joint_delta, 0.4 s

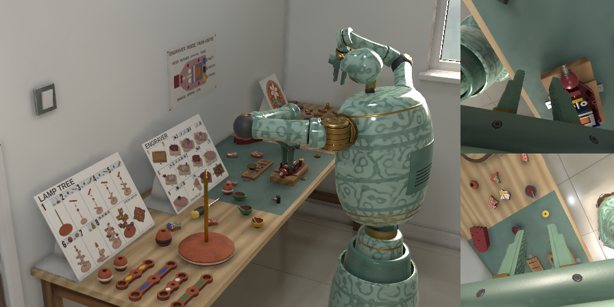R joints 133 61 -87 110 161 -149 22, 456 -334 379, 20 -17 -97, -98 1 -20, 29. L joints 102 33 -96 124 119 -102 11, 397 100 128, 0 -1 -100, 93 -36 0, 35. Torso joints 247. Base. Camera -973 1906 1079, 63 -68 -38, -73 -68 1

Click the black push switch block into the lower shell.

R500500500500500500501500 L473690510630482474312500 B500500500
